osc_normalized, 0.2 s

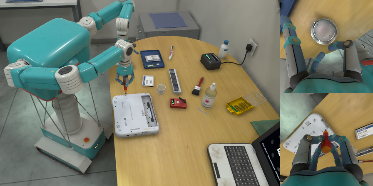R 478 20 880, 1 2 -100, 75 66 2, 17, tips 0 -16 121, 14 0 122, 0 14 122, -16 0 122. L 312 288 838, 0 0 -100, 58 -82 0, 17, tips 0 15 111, 93 0 111, 0 -15 112, -96 0 108. Base. Camera 921 -764 1674, -30 65 -69, 90 44 3

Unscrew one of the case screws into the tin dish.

[0.003, 0.000, -0.003, -0.006, 0.003, -0.688, 0.97, 0.000, 0.000, 0.000, 0.000, 0.000, 0.000, 0.000, 0.000, 0.000, 0.000, 0.000, 0.000, 0.000, 0.000, 0.000, 0.000, 0.000, 0.000, 0.74, 0.000, 0.000, 0.000, 0.000, 0.000, 0.000, 0.000, 0.000, 0.000, 0.000, 0.000, 0.000, 0.000, 0.000, 0.000]
